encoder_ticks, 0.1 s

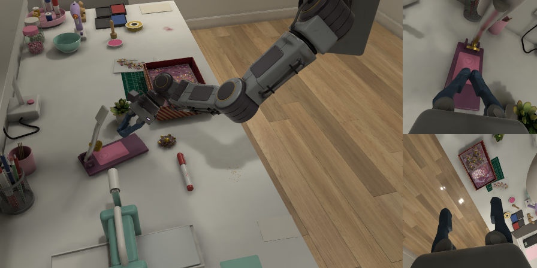R joints 164 26 56 100 69 -62 59, 333 -142 489, 11 19 -98, 96 22 15, 72. L joints 43 28 108 71 -27 77 78, 528 285 74, 59 60 -55, 72 -70 0, 0. Torso joints 574. Base. Camera 151 1044 775, 15 -74 -66, -98 -19 0
3918,2347,2682,3182,2836,1344,2716,72,2532,2365,3272,2853,1742,2922,2938,0,574,0,0,2048

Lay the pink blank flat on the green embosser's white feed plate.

3917,2348,2682,3182,2835,1344,2716,72,2521,2347,3279,2798,1751,2874,2952,0,574,0,0,2048
